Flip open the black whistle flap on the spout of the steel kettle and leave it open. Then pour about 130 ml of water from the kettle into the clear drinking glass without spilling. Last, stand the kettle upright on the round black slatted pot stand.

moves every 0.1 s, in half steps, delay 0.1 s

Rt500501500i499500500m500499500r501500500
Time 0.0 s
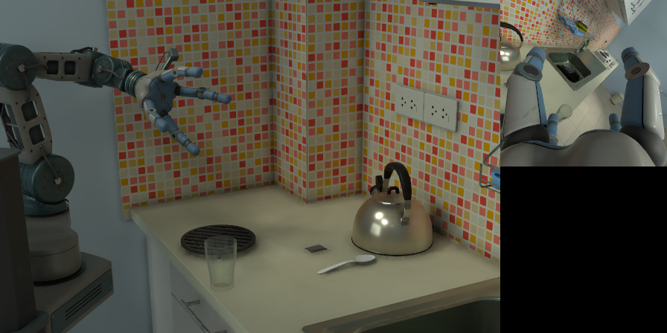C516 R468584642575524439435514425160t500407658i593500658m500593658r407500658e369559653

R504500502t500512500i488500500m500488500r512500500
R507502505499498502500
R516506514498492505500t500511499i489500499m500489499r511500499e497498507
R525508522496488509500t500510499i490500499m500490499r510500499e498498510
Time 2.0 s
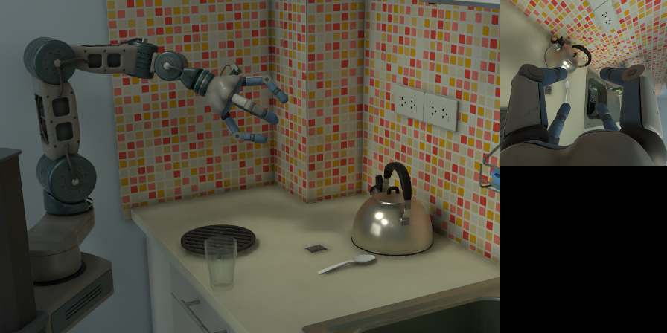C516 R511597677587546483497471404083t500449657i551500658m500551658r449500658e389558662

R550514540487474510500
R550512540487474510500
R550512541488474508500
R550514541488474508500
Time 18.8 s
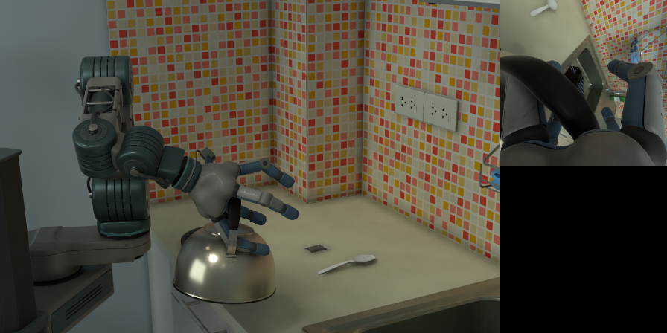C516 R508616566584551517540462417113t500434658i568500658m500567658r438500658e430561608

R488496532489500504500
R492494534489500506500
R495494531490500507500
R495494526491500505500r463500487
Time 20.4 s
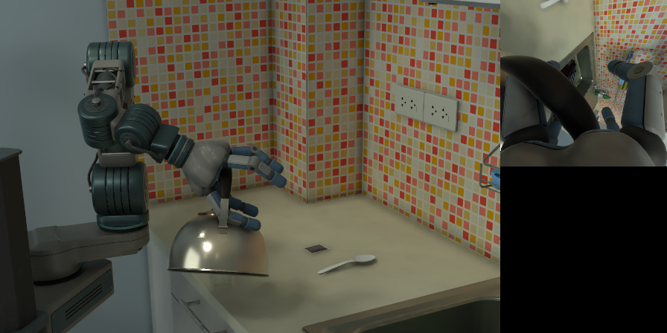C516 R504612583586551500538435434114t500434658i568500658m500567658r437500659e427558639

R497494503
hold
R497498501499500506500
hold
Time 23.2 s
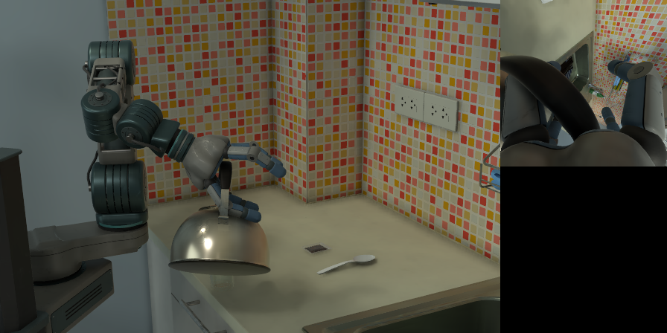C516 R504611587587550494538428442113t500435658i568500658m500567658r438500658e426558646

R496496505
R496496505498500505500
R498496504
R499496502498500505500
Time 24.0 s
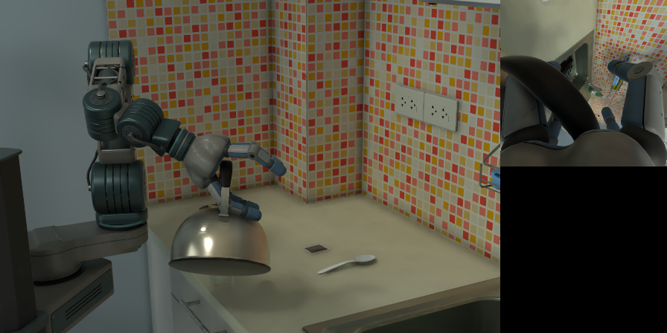C516 R504611588587549493537426444113t500435658i568500658m500567658r438500658e425559649

hold
hold
hold
hold
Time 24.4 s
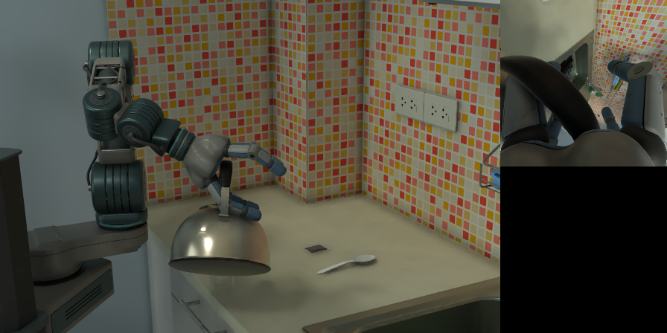C516 R504611588587549493537426444113t500435658i568500658m500567658r438500658e425559649

hold
hold
hold
hold
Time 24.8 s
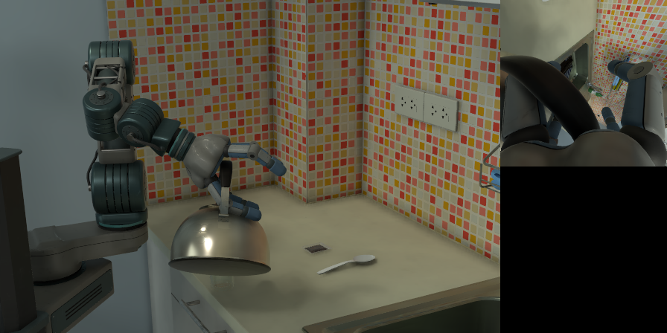C516 R504611588587549493537426444113t500435658i568500658m500567658r438500658e425559649

hold
hold
hold
R497494503
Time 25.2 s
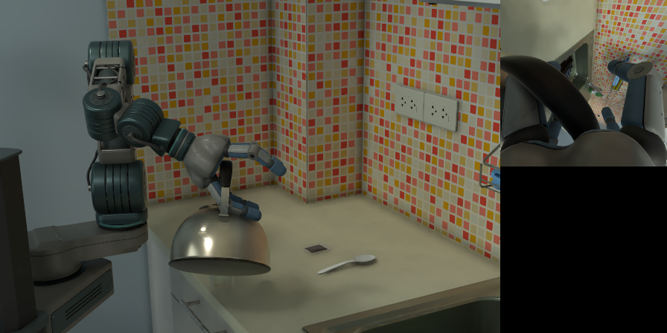C516 R504611588587549493537426444113t500435658i568500658m500567658r438500658e425559649

R497494503498500505500
hold
hold
R496496500498500505500
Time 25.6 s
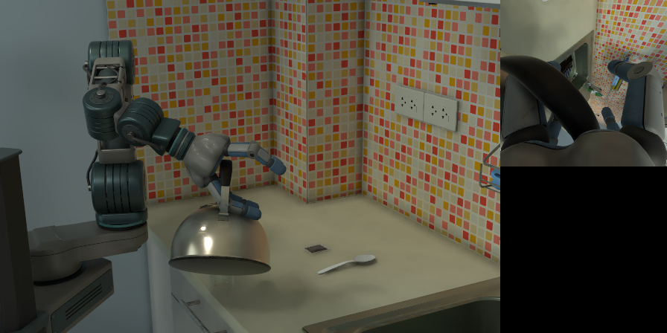C516 R504610588587549492537426444113t500435658i568500658m500567658r438500658e425559649

R497494503
hold
R497494503498500505500
R497496503t500477493
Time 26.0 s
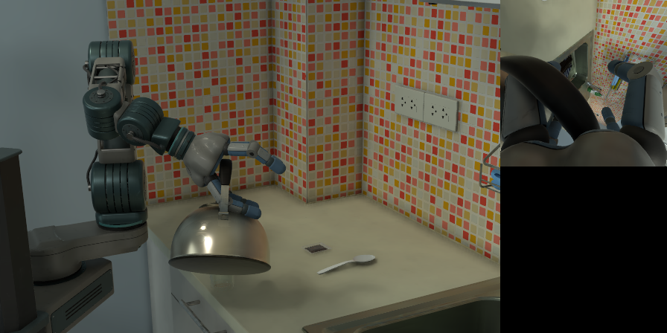C516 R504610589587549492537425445113t500435658i568500658m500567658r438500658e425559650

R497496503498498505500
R497496503498498505500r464500488
R497494501497500507500r464500487
R497494503r464500487
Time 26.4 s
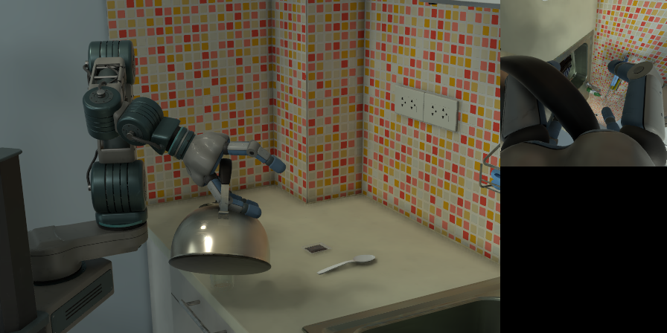C516 R504610589587549492537425446114t500434658i568500658m500567658r438500658e425559650

R496494505498500505500
hold
R497496503496500505500
hold
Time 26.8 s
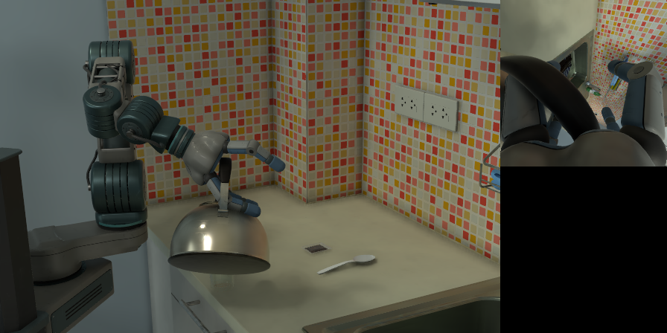C516 R504609589587549491537424447114t500434658i568500658m500567658r437500659e425559652

hold
R497496501t500478492
hold
hold
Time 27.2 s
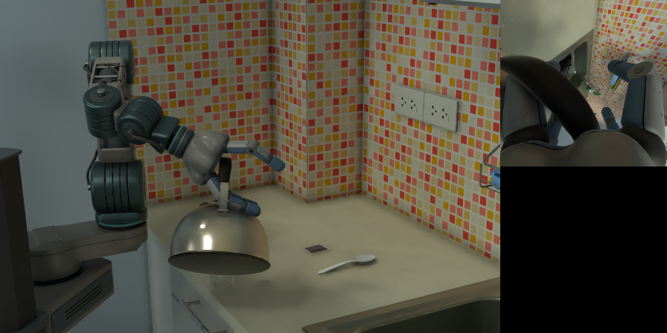C516 R504610590587548490537423448113t500435658i568500658m500567658r437500659e425559652

Rt500477493
R497496501r465500487
Rt500476493
hold
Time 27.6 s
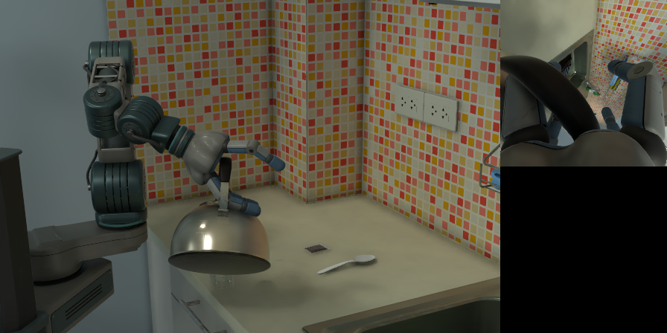C516 R504609590587548490537423448112t500436658i568500658m500567658r438500658e425559652

hold
hold
Rt500476493
hold
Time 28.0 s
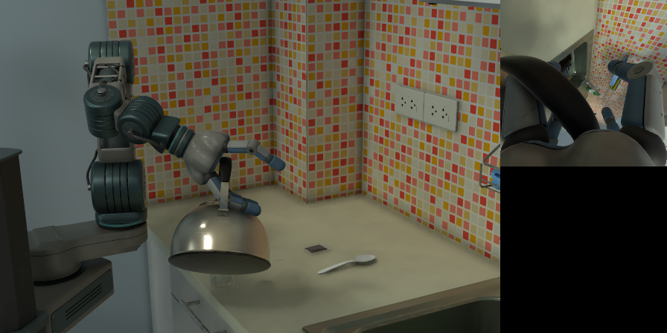C516 R504609590587548490537423448113t500435658i568500658m500567658r438500658e425559653

hold
hold
Rt500478492r464500487
hold
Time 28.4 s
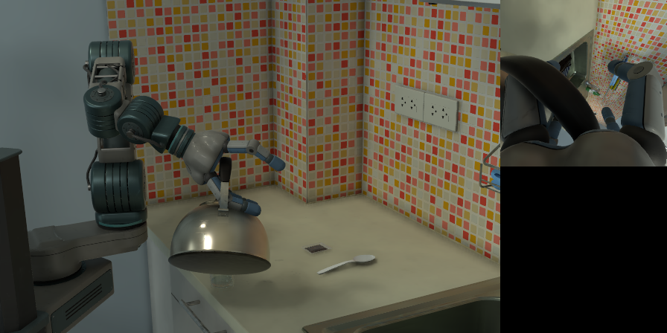C516 R504609590587548490537423448114t500434658i568500658m500567658r438500658e425559653

Rt500478492
hold
hold
hold
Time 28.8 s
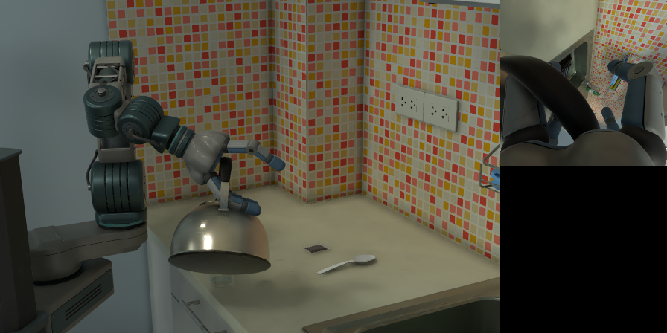C516 R504609590587548490537423448112t500436658i568500658m500567658r438500658e425559653

hold
hold
hold
Rt500475493r463500488
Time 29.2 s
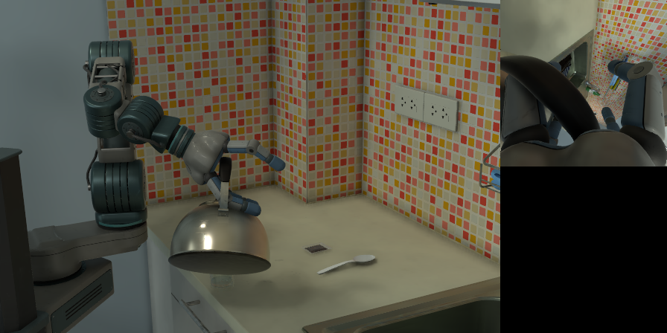C516 R504609590587548490537423448112t500436658i568500658m500567658r438500658e425559653

Rr463500488
Rr464500487
R497494503498500505500
hold
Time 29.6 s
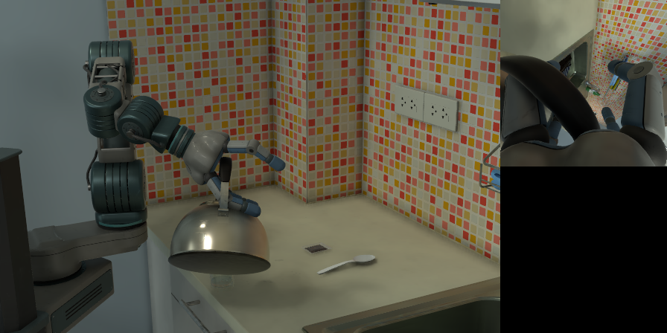C516 R504609590587548490537423448114t500434658i568500658m500567658r436500659e425559653

R497496503498500505500t500478492
R497496501498500505500r465500487
R497494503
R497494503496500505500
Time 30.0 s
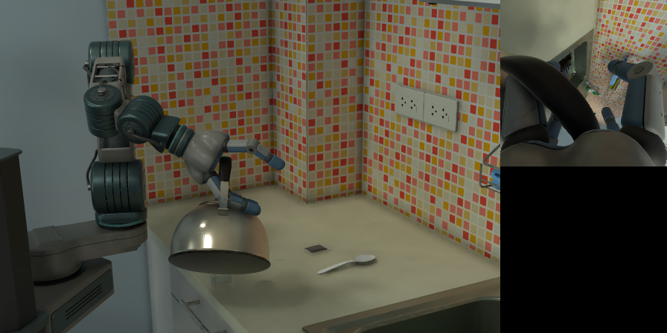C516 R504609590587548490537423448114t500434658i568500658m500567658r437500659e424559653

R497494503r465500487
R497494503
R497496503497498507500
R497496503
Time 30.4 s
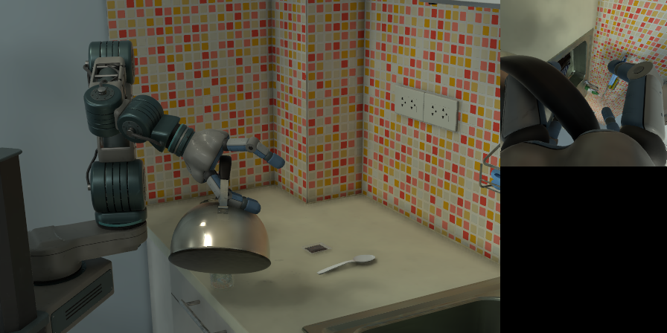C516 R504609591587548489536422449113t500435658i568500658m500567658r438500658e424559655

R497494503496500505500
hold
R497496503498500505500
R497496503
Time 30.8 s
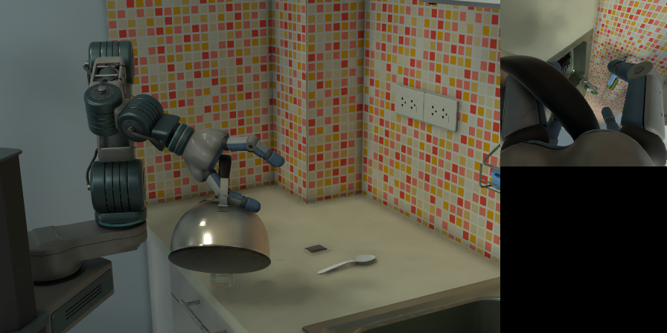C516 R504608591587547488537421451113t500435658i568500658m500567658r438500658e424560656

R497494503498500505500t500476493
R497494503496500505500
R497496503
R497496503
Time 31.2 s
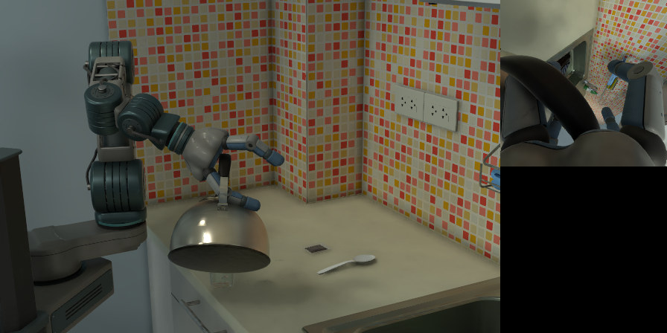C516 R503608592587547488536420452114t500434658i568500658m500567658r438500658e424560656

R497496503497500507500
R497496503495500507500
R497494503
R497494503
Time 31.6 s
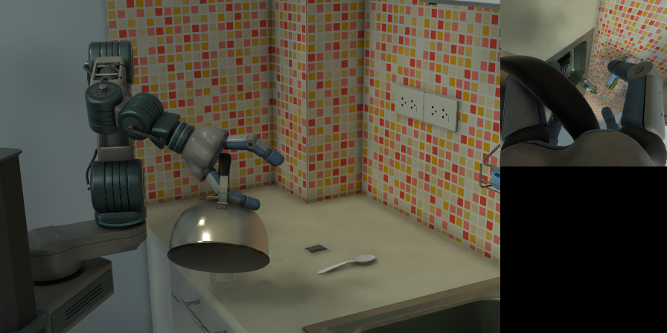C516 R503608592587548487537420453114t500434658i568500658m500567658r438500658e423560658

R497496503498500505500
R497496503496500505500t500478493
R497496503
R497496503
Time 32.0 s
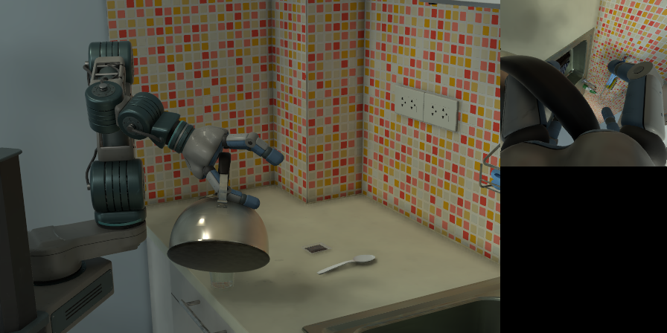C516 R503608593587547487537419454114t500434658i568500658m500567658r438500658e423560659

R497496503498500505500t500479492
hold
hold
R497496501
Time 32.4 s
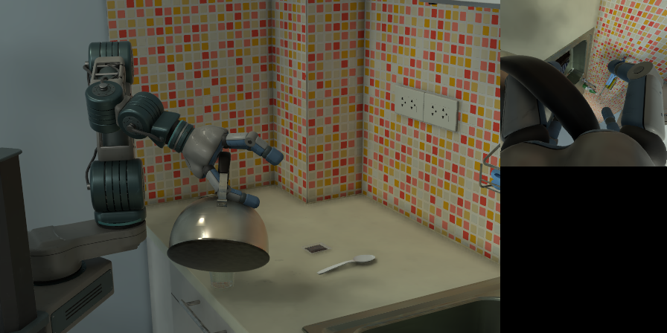C516 R503608593587547486536419455112t500436658i568500658m500567658r438500658e423560660

hold
hold
Rt500476493
hold
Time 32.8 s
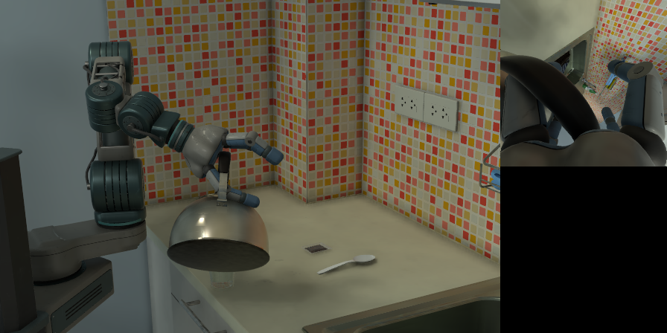C516 R503608593587547486536419455112t500436658i568500658m500567658r438500658e423560660

Rt500475493
hold
hold
hold
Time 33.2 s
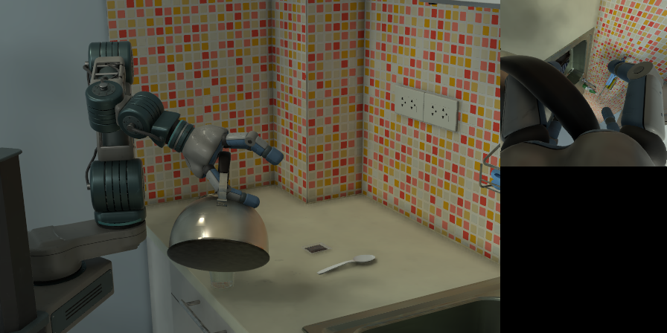C516 R503607593587547486537419455113t500435658i568500658m500567658r438500658e423560660

hold
hold
hold
hold
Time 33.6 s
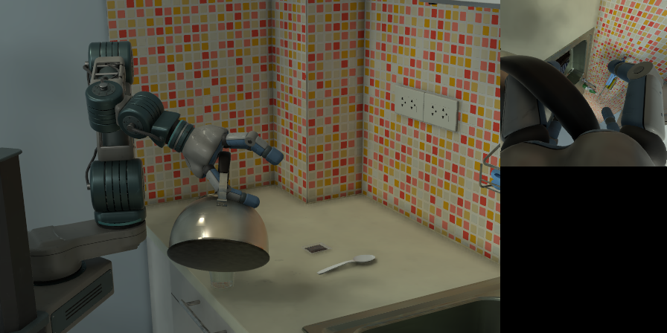C516 R503607593587547486537419455114t500434658i568500658m500567658r438500658e423560660

hold
hold
hold
Rt500478493
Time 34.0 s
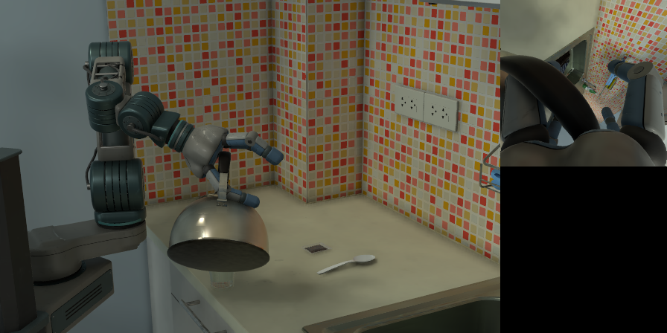C516 R503607593587547486537419455114t500434658i568500658m500567658r438500658e423560660

hold
hold
hold
hold
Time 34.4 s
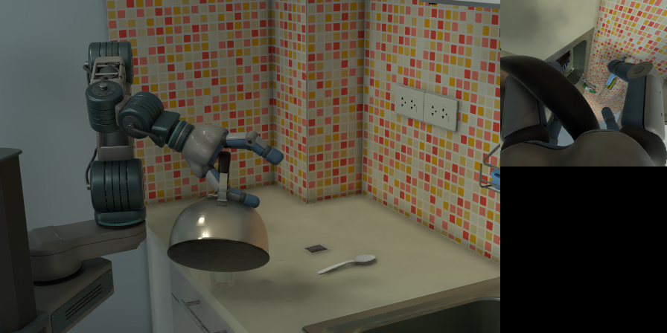C516 R503607593587547486537419455114t500434658i568500658m500567658r438500658e423560660

hold
hold
hold
hold
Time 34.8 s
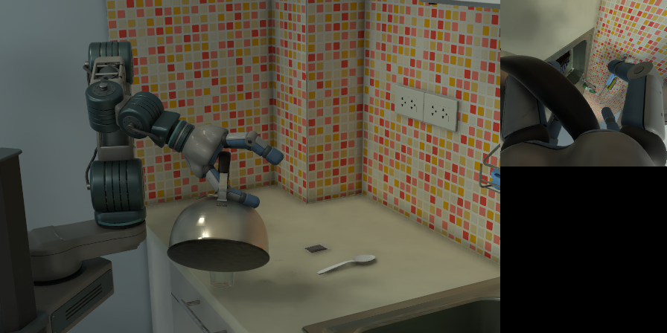C516 R503607593587547486537419455114t500434658i568500658m500567658r438500658e423560660

Rt500479493e506508507
Re516514509
R498496499498500505500e520518509
Re516518507
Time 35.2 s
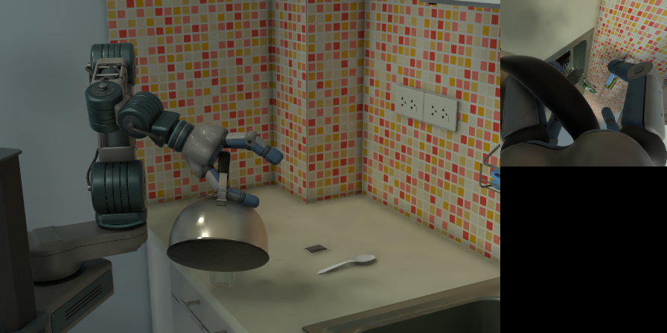C516 R503607593587547486536419455113t500435658i568500658m500567658r438500658e425562660

R496498498t500478493
R497498497502498505500e506506492
R499498493507498505500
R498500484510500507500
